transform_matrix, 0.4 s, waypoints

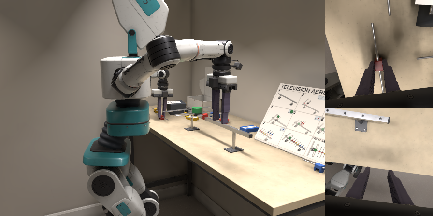R 400 -299 180, 0 0 -100, 35 -94 0, 46. L 218 413 27, -6 -2 -100, 94 34 -6, 19. Base. Camera 122 -1351 452, 6 98 -21, 100 -6 -1
right matrix: 0.937 0.351 -0.003 0.400 0.351 -0.937 0.003 -0.299 -0.002 -0.003 -1.000 0.180; gripper: 0.046
left matrix: -0.340 0.939 -0.056 0.218 0.940 0.339 -0.018 0.413 0.002 -0.058 -0.998 0.027; gripper: 0.019
base: 0.000 0.000 0.000

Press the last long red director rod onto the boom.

left matrix: -0.279 0.959 -0.050 0.227 0.960 0.279 -0.017 0.397 -0.002 -0.053 -0.999 0.081; gripper: 0.000
